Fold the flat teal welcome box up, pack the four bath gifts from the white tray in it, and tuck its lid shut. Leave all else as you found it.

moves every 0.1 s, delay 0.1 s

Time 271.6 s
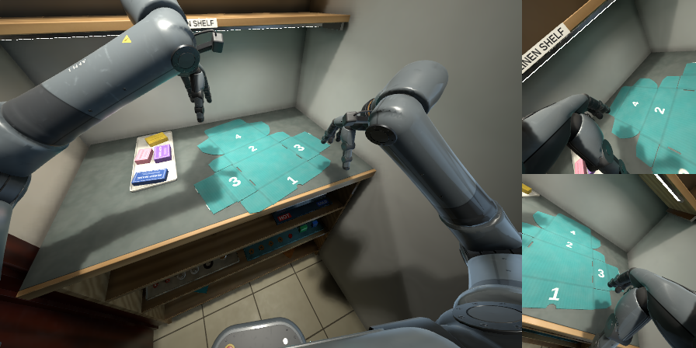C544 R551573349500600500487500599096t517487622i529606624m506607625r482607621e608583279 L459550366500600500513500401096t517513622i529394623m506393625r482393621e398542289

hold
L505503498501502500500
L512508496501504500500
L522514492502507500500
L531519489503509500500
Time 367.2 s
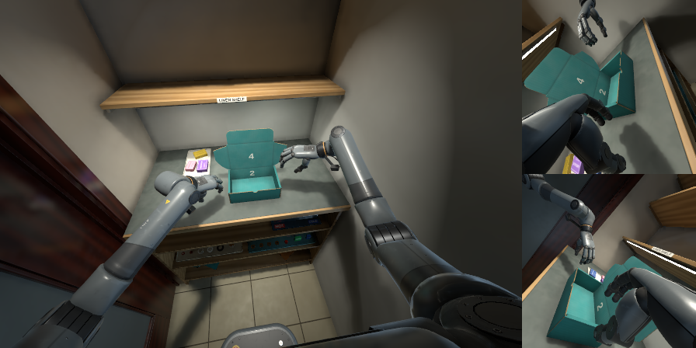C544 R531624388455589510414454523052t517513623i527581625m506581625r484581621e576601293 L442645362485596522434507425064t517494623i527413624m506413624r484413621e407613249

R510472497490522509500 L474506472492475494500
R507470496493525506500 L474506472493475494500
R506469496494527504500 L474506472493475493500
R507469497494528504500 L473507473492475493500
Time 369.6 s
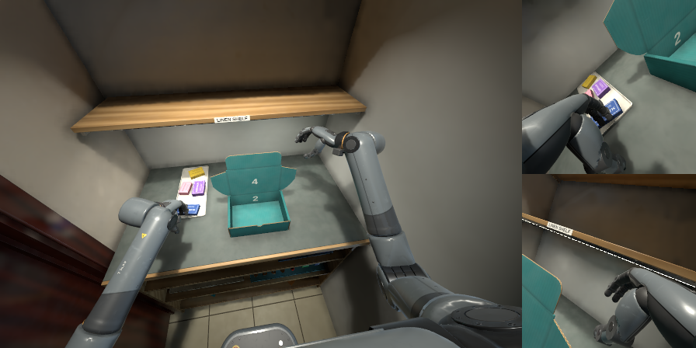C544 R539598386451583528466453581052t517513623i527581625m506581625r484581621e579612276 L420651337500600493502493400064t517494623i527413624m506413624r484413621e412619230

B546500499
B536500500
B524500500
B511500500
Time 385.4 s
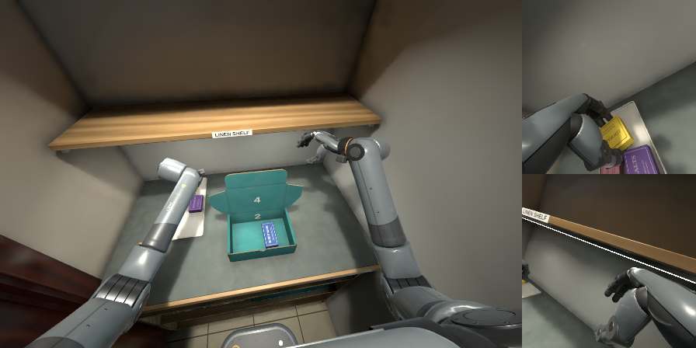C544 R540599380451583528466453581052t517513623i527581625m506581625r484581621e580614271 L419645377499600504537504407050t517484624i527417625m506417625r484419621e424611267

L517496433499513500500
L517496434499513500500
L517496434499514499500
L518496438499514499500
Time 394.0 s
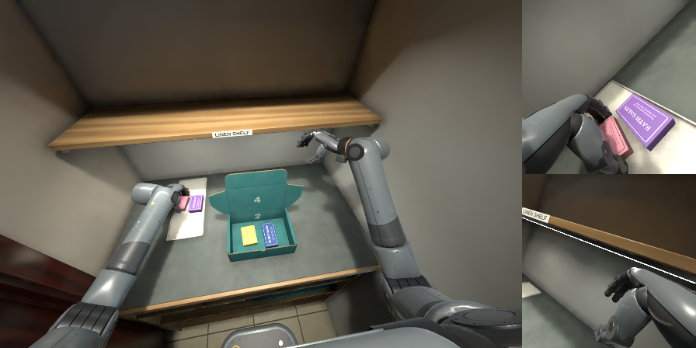C544 R540599380451583528466453581052t517513623i527581625m506581625r484581621e580614271 L407662369501600503496503400069t517495624i528410625m506408625r483409621e412613255

Lt500493500i500505500m500502500
Li500506500m500502500
Lt501492500i499507500m500504500r500503500
Lt501491500i499508500r500503500
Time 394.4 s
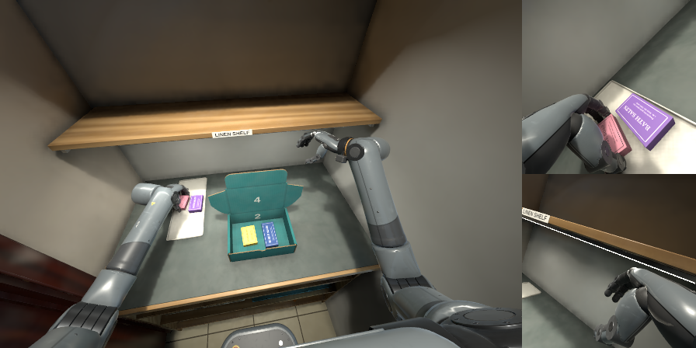C544 R540599380451583528466453581052t517513623i527581625m506581625r484581621e580614271 L407662369501600503496503400066t517493624i527411625m506410625r484414621e412613255

hold
hold
L500486499r500501500
L501471498
L503463489501502500500
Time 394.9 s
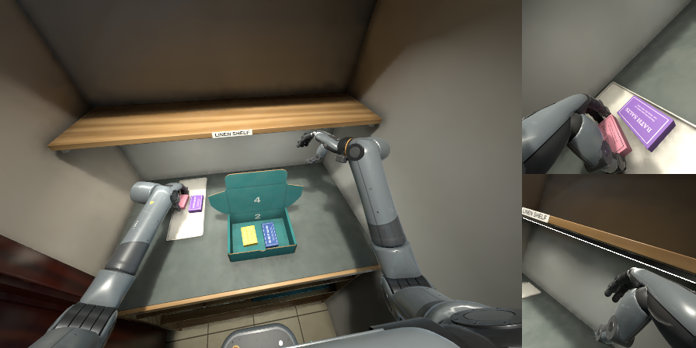C544 R540599380451583528466453581052t517513623i527581625m506581625r484581621e580614270 L408656368500600503496503400066t517493624i527411625m506411625r484416621e411613254

L507464477500504500500
L517474459500508500500
L527485446500513500500
L533492441499515500500
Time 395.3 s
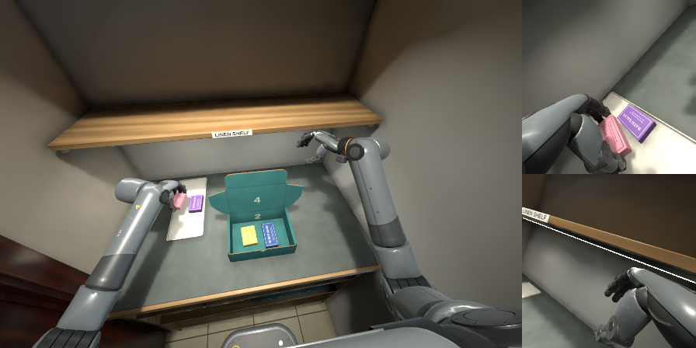C544 R540599380451583528466453581052t517513623i527581625m506581625r484581621e580614270 L415645353500600504485504401066t517493624i527411625m506411625r484416621e407615240

L536493443499515500500
L539494446499515500500
L542495450499517499500
L549496459499522499500
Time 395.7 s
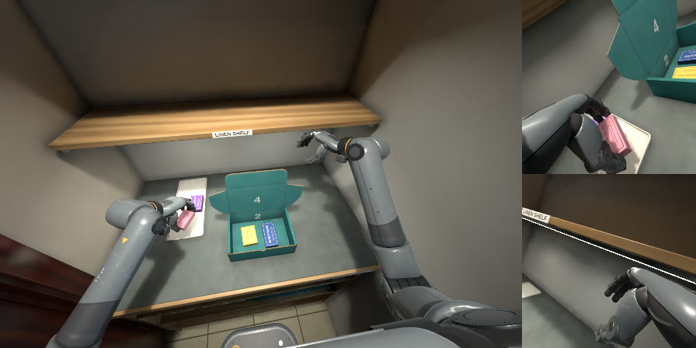C544 R540599380451583528466453581052t517513623i527581625m506581625r484581621e580614271 L431642330501600504463504407066t517493624i527411625m506411625r484416621e406616222

L555496468499526500500
L560497480499526500500e500500509
L562499490499526499500e504504523
L564500501499525499500e508505537
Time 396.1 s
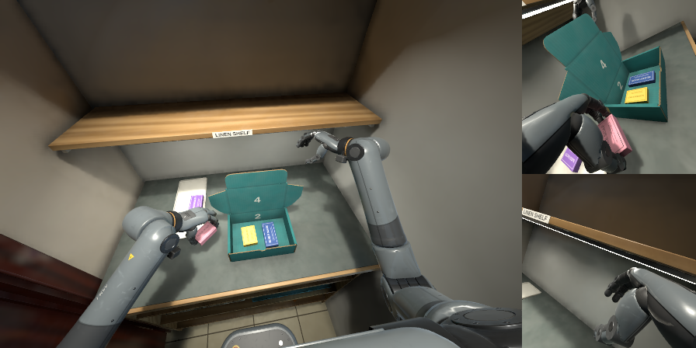C544 R540599381451583528466453581052t517513623i527581625m506581625r484581621e580614271 L456641321502600503431504428066t517493624i527411625m506411625r484416621e406616224

L565501509499524500500e512505547
L565501512500523500500e517503551
L564501512500523499500t502490500e522501551
L564500513500523499500
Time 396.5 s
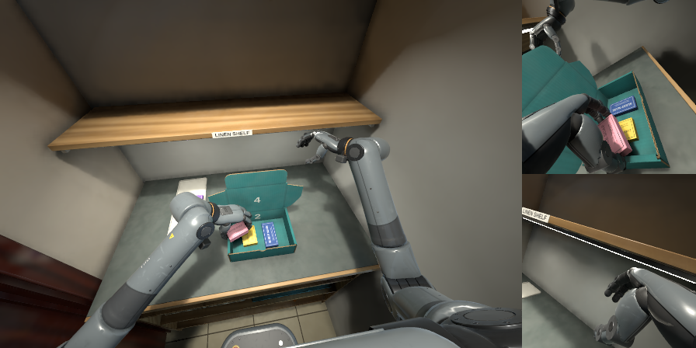C544 R540599380451583528466453581052t517513623i527581625m506581625r484581621e580614270 L483641325503600501410503456066t517493624i527411625m506411625r484416621e412617245

L563500512500522499500
L551500510500518499500
L537500507500513499500
L520500504
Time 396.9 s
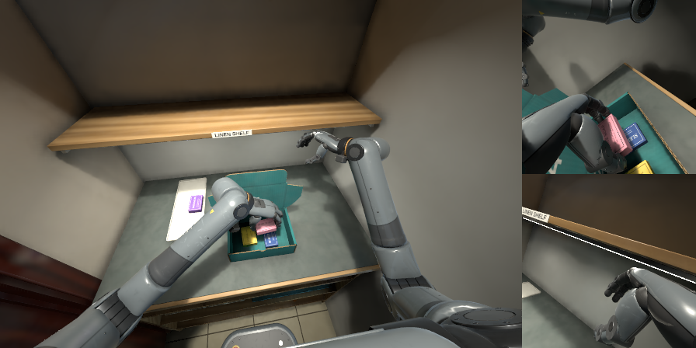C544 R540599380451583528466453581052t517513623i527581625m506581625r484581621e579614270 L505641329503600500402503481066t517493624i527411625m506411625r484416621e423614262

L506500501501502499500
hold
hold
L499508502
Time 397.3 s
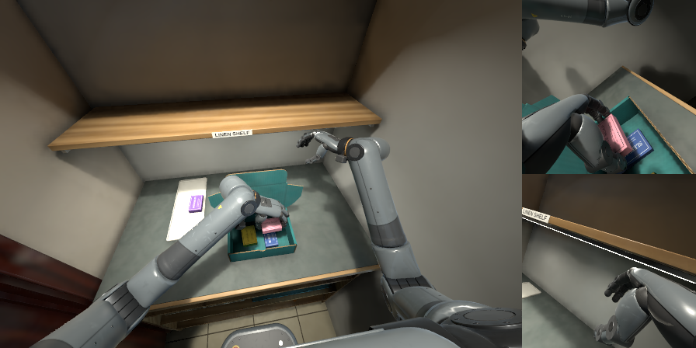C544 R540599380451583528466453581052t517513623i527581625m506581625r484581621e580614271 L507641329504600501401504483066t517493624i527411625m506411625r484416621e424614264

L500517503
L500525503
L499528503
L498526502500499500500
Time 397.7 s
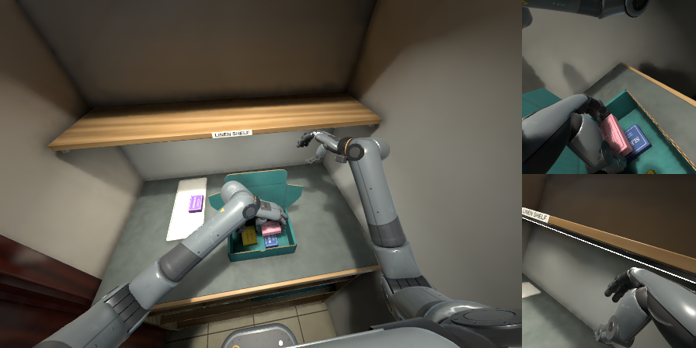C544 R540599380451583528466453581052t517513623i527581625m506581625r484581621e580614270 L507651331504600500401504483066t517493624i527411625m506411625r484416621e424615262

L499520501
L500513501
L500508500t500493500i500506500
L500504500t500498500i500502500m500501500
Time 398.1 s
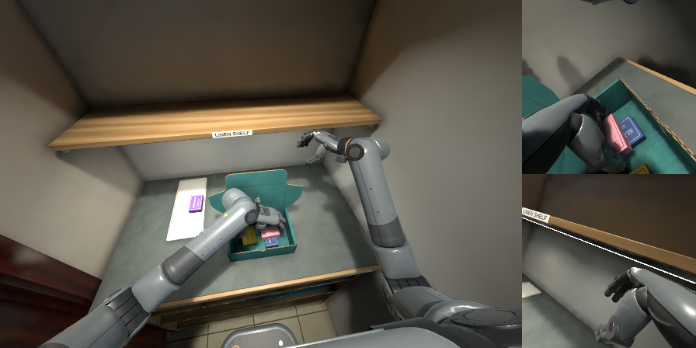C544 R540599380451583528466453581052t517513623i527581625m506581625r484581621e580614270 L507658331504600500402504483066t517493624i527411625m506411625r484416621e425615261

Lt500501500i500499500m500499500r500499500
Lt500501500i500498500m500498500r500498500
Lt500502500i500498500m500497500r500497500
Lt500502500i500498500m500497500r500497500
Lt500504500i500496500m500496500r500496500
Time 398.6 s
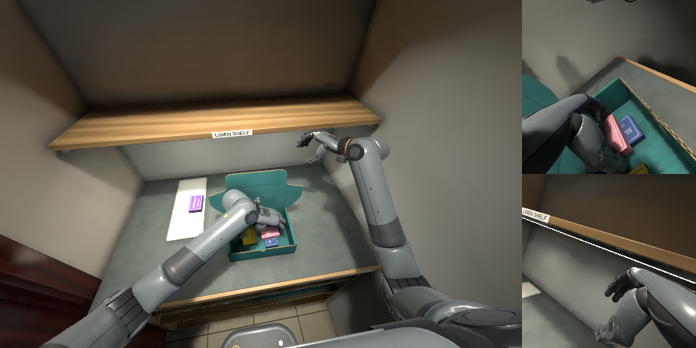C544 R540599380451583528466453581052t517513623i527581625m506581625r484581621e580614271 L507658331504600501402504482070t517496624i528409625m506409625r484414621e425615261

Lm500496500r499494500
Lt500504500r499492500
Li500499500
Lt500502500
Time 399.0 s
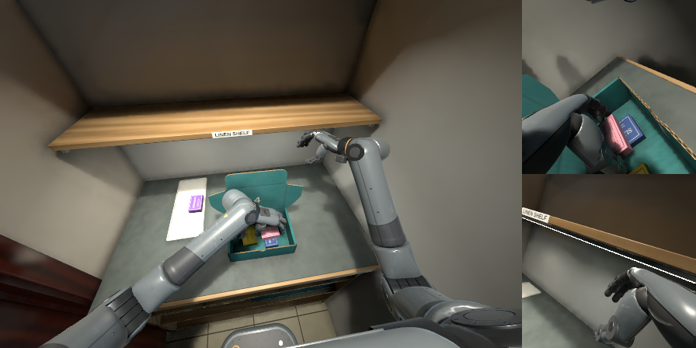C544 R540599380451583528466453581052t517513623i527581625m506581625r484581621e580614271 L507658331504600501402504482079t517500624i528406625m506405625r483407621e425615261

hold
hold
L500488500
L500474499
L499460495e497498503
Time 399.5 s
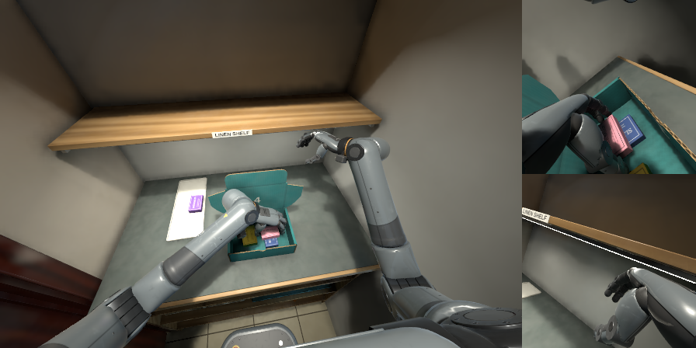C544 R540599380451583528466453581052t517513623i527581625m506581625r484581621e580614270 L507655331504600501402504482080t517501624i528405625m506404625r483405621e424615262

L493456490i500502500m500502500r500503500e494498500
L472469488t500497500i500504500m500504500r500505500
L451487487i500504500
L438497487499501500500i500504500m500505500r500503500
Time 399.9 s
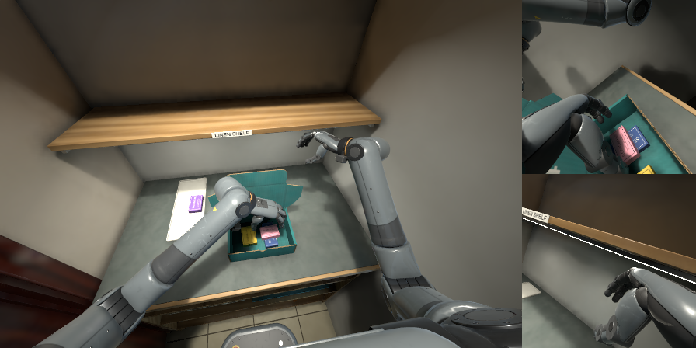C544 R540599380451583528466453581052t517513623i527581625m506581625r484581621e579614270 L498640327504600501402504482076t517500624i528408625m506407625r483408621e416614257

L433500488t500498500m500503500
L433502488499501500500t500498500r500501500e466493467
L434503488t500501500e470491467
L434502490t500497500i500503500m500501500e473489471
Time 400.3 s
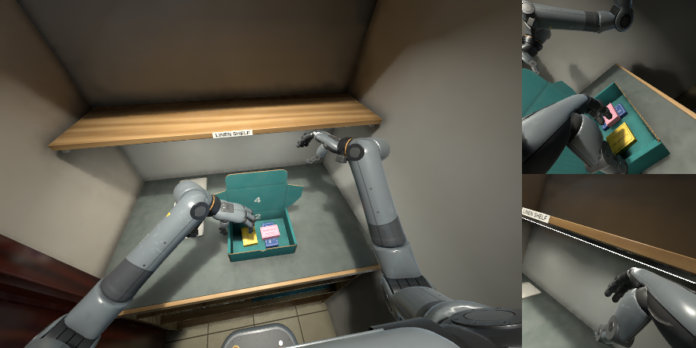C544 R540599380451583528466453581052t517513623i527581625m506581625r484581621e580614270 L471640322504600501401504483071t517497624i527411625m506410625r484410621e402611243

L434502495t500501500i500501500m500500499
L435504505499501500500m500501500
L437505516t500496500i500502500m500502500
L447505530500501500500t500501499i500499500m500500501
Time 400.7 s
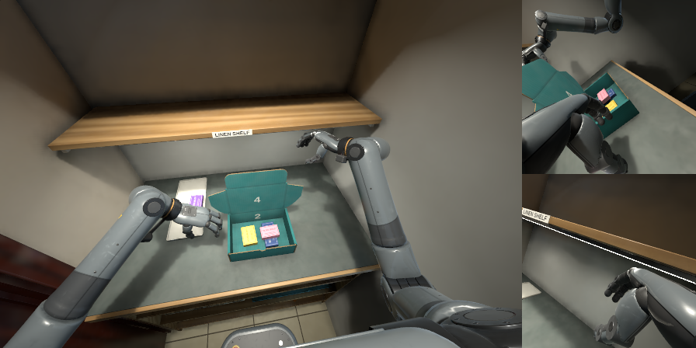C543 R540599381451583528466453581052t517513623i527581625m506581625r484581621e580614271 L443641322504600500401504484070t517498624i527412625m506411624r484410621e393605238

L459506541t500498500i500501500m500501500
L474507553t500501500i500498500m500499500
L485508561
L490509563
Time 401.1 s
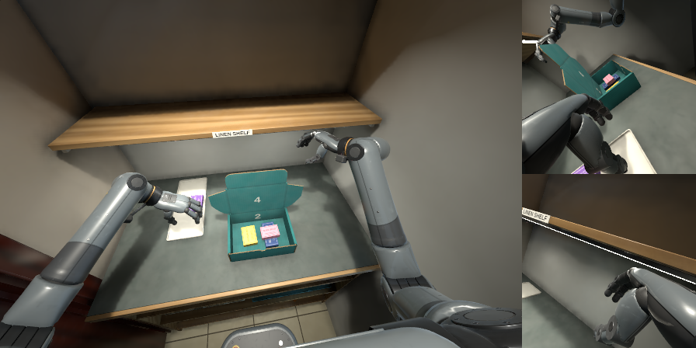C544 R540599380451583528466453581052t517513623i527581625m506581625r484581621e580614271 L427644341505600500401505485068t517496624i527412625m506412625r484410621e395601257

L492510561m500499500
L494510550
L496510536
L497507520501500501500
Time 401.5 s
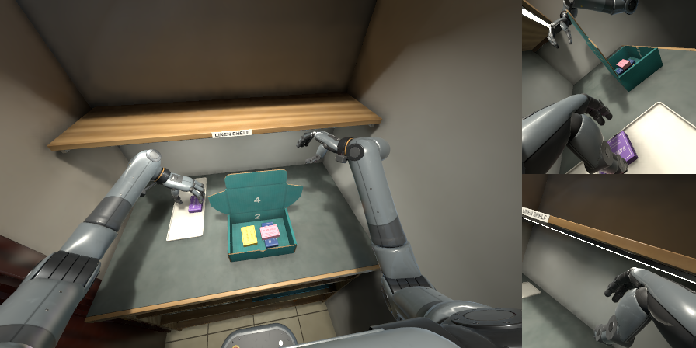C544 R540599380451583528466453581052t517513623i527581625m506581625r484581621e580614270 L424648362505600499401505485069t517496624i527411625m506411625r484410621e404593275

L499503507
hold
hold
L500509500
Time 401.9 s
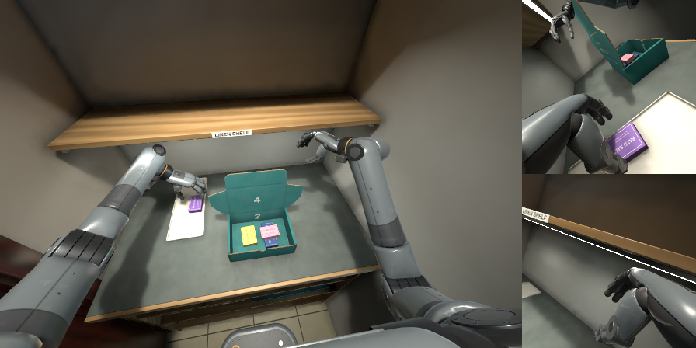C544 R540599380451583528466453581052t517513623i527581625m506581625r484581621e580614271 L423650368504600500401504486069t517496624i527411625m506411625r484410621e408590282

L500518501
L501523501
L500523501i500502500m500502500r500503500
L500517500i500501500m500501500
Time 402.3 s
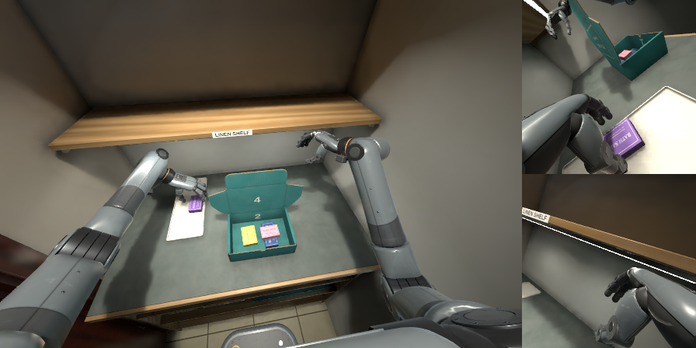C544 R540599380451583528466453581052t517513623i527581625m506581625r484581621e580614270 L423657368504600500401504485069t517496624i527411625m506411625r484410621e412589284

L500509500t500496500i500503500m500502500r500505500
L500504500t500497500i500504500m500504500
L500504500i500505500m500505500r500504500
L500503500t500497500r500502500
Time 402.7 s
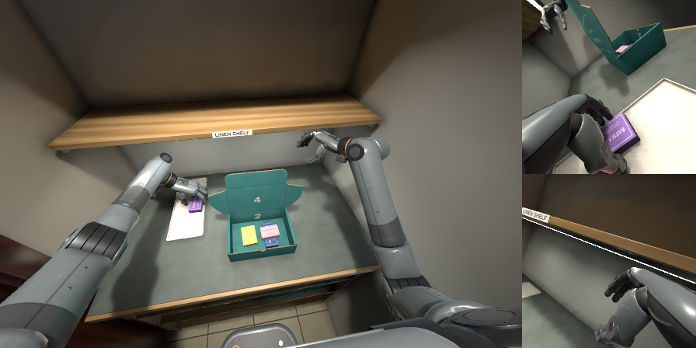C544 R540599380451583528466453581052t517513623i527581625m506581625r484581621e580614271 L423661368504600500401504486063t517494624i527415625m506414625r484415621e414589286

L500503500
hold
Lt500497499i500505500m500505500r500505500
hold
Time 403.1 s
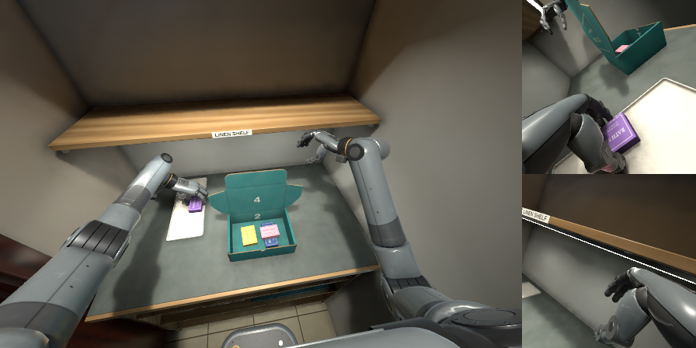C544 R540599381451583528466453581052t517513623i527581625m506581625r484581621e580614271 L423662368504600501401504486059t517492624i527417625m506416624r484417621e414589287

Lt499497500m500505500
Lt499495500m500504500
Lt500496500i500502500m500500499
Lt500492500i500504500m500501500
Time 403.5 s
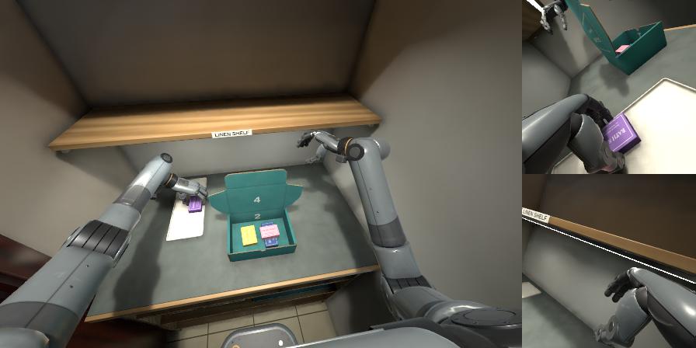C544 R540599381451583528466453581052t517513623i527581625m506581625r484581621e580614271 L423662368504600500401504486053t517489624i527419625m506420625r485421621e414588287

Lt501488499i499507499m500503499r500502500
hold
Lt500489499i499509499m500505499
L498502499t500489499
hold
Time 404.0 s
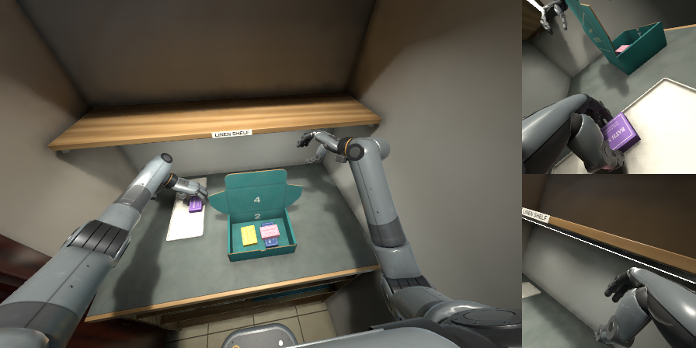C544 R540599381451583528466453581052t517513623i527581625m506581625r484581621e580614271 L423662368504600500401504486050t517487624i527420624m506420624r484420621e414589286

Lr500503500
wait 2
L498501500
L498500499
L499498499
L499485499
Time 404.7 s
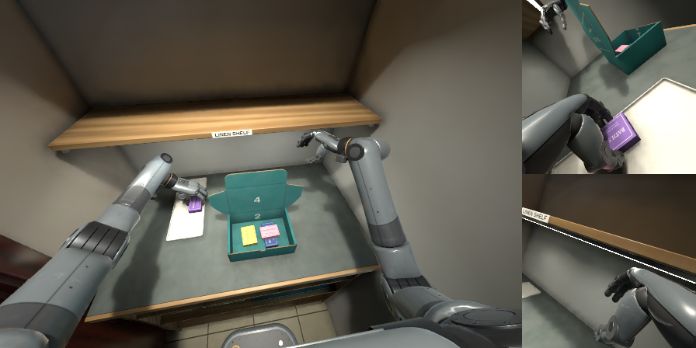C544 R540599380451583528466453581052t517513623i527581625m506581625r484581621e580614270 L423661368504600500401504486050t517487624i527421625m506420624r485421621e413589285

L500463498
L502456486
L505469468
L507484451
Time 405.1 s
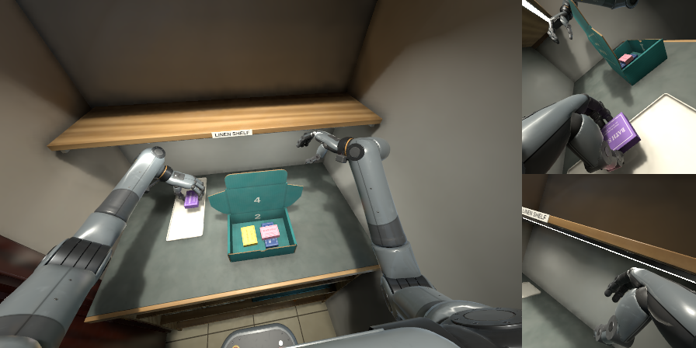C544 R540599380451583528466453581052t517513623i527581625m506581625r484581621e580614270 L424647361503600501401503485050t517487624i527421625m506421624r485421621e403595274

L508490440
L510492436499499500500
L513493437
L521494445
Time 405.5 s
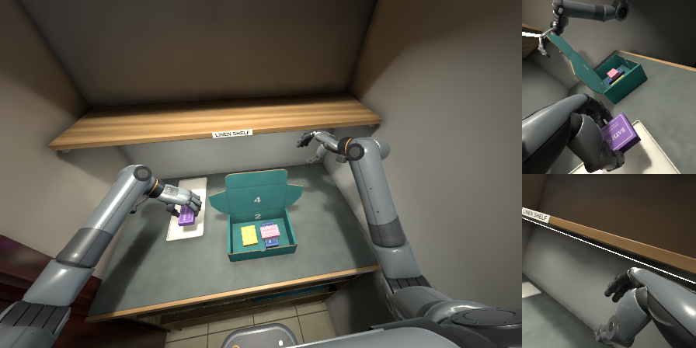C544 R540599380451583528466453581052t517513623i527581625m506581625r484581621e580614271 L428643335503600501401503484050t517487624i527421625m506421624r485421621e394603248

L534495456
L546496468
L555497479
L559498490
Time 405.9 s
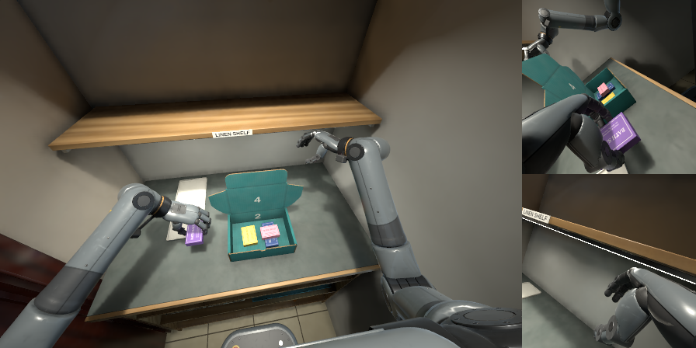C544 R540599381451583528466453581052t517513623i527581625m506581625r484581621e580614271 L447641321503600500401503484050t517487624i527421625m506421624r485421621e395607237

L560500502500499499500
L561501510
L561501513500499500500
L555501513
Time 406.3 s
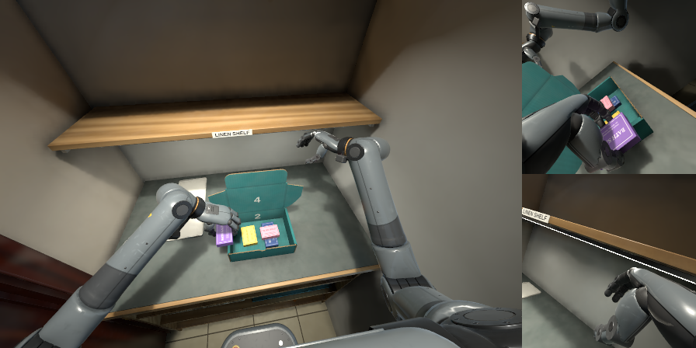C544 R540599380451583528466453581052t517513623i527581625m506581625r484581621e580614271 L473641323503600500402503483050t517487624i527421625m506421624r485421621e404612248

L542501510
L526500506
L510500502
hold
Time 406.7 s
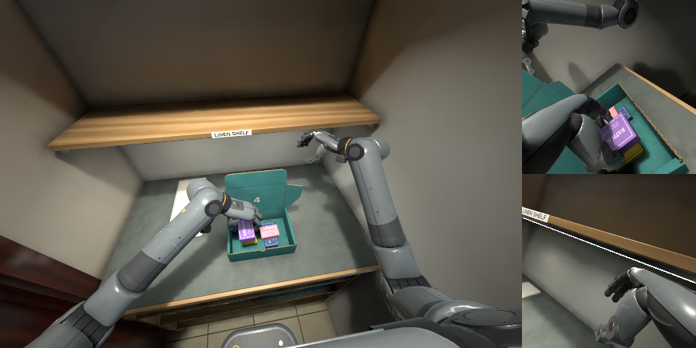C544 R540599380451583528466453581052t517513623i527581625m506581625r484581621e580614270 L486641326503600500402503483050t517487624i527421625m506421624r485421621e410613254

L499500500
hold
L500504501
L500512501
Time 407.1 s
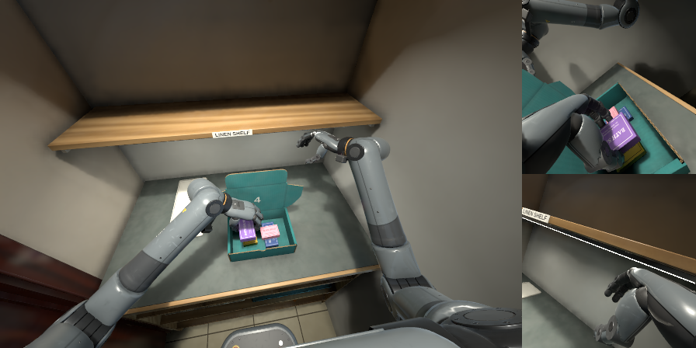C544 R540599380451583528466453581052t517513623i527581625m506581625r484581621e580614271 L485642327503600500402503483050t517487624i527421625m506421624r485421621e410613254

L499520502
L499526502
L499527502
L500522501e506504495
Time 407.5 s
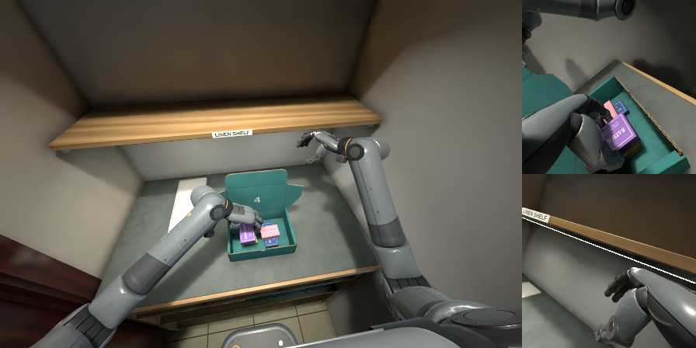C544 R540599380451583528466453581052t517513623i527581625m506581625r484581621e580614271 L485652328504600500402503483050t517487624i527421625m506421624r485421621e412614253

L500516501
L500511500
L500506500t500494500i500503500m500502500r500501500
Lt500499500i500499500m500500501r500499500
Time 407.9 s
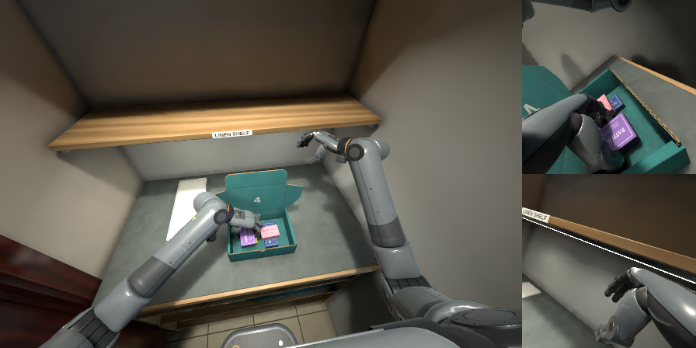C544 R540599381451583528466453581052t517513623i527581625m506581625r484581621e580615271 L485657328504600501402504483050t517488624i526421624m506421624r485421621e413615252

Lt500501500m500499500
Lt500501500i500498500m500498500r500498500
Lt500502500i500498500m500497500r500497500
Lt500502500i500497500m500497500r500497500
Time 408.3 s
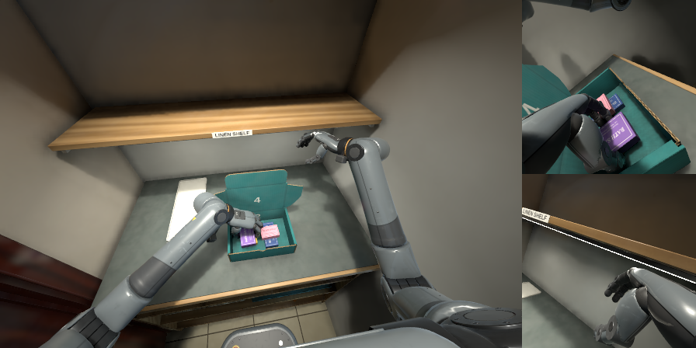C544 R540599380451583528466453581052t517513623i527581625m506581625r484581621e580614270 L485658328504600500402504483054t517490624i527419625m506419624r484419621e413615252

L500500499t500506500i501494500m500492500r499492500
Lt500505500m500491500r499494500
Lm500492500
Lt500501500m500495500
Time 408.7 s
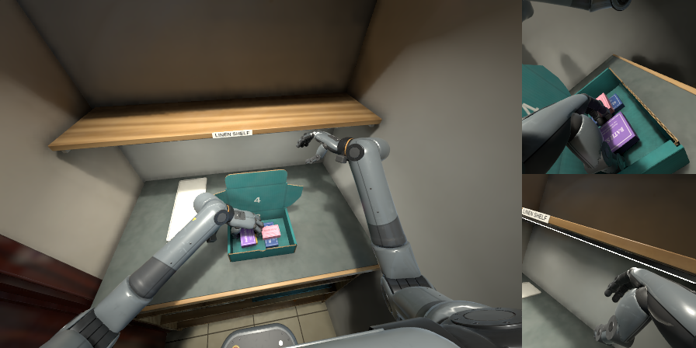C544 R540599380451583528466453581052t517513623i527581625m506581625r484581621e580614270 L485658328504600500402504483066t517495624i527413625m506411624r484412621e413615252

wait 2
Lm500499500
Lm500501500
hold
L500494500m500502500
L500483500m500502500
